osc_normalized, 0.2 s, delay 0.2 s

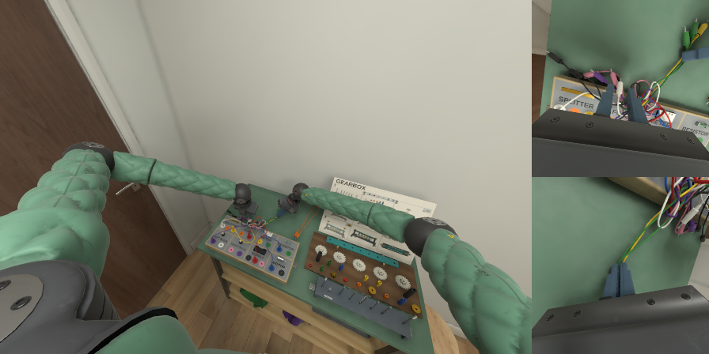R 776 198 21, -21 45 -87, -29 82 50, 3. L 674 336 83, 24 0 -97, 1 -100 0, 23. Camera 147 37 827, 72 28 -63, 36 -93 0

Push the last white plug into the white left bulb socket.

[0.000, 0.001, 0.000, 0.000, 0.000, 0.000, 1.00, 0.002, -0.004, -0.042, -0.004, 0.044, 0.026, 0.70]
